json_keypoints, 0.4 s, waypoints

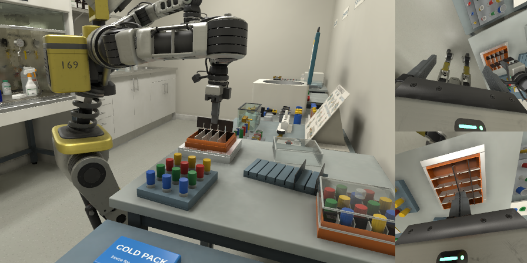R 351 -232 113, -2 3 -100, 78 63 0, 1. L 402 27 326, 0 0 -100, 0 -100 0, 110. Base. Camera -175 -983 337, 50 82 -28, 86 -51 3
{"right": {"points": [353.4, -235.4, 232.6, 343.0, -238.9, 112.7, 359.1, -225.8, 112.7]}, "left": {"points": [402.4, 27.1, 445.7, 402.4, -37.9, 325.7, 402.4, 92.1, 325.7]}, "base": [0.0, 0.0, 0.000]}

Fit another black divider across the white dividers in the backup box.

{"right": {"points": [351.6, -226.4, 230.0, 341.3, -228.9, 110.1, 356.9, -216.3, 110.2]}, "left": {"points": [402.1, 26.6, 445.9, 402.1, -38.4, 325.9, 402.2, 91.6, 325.8]}}
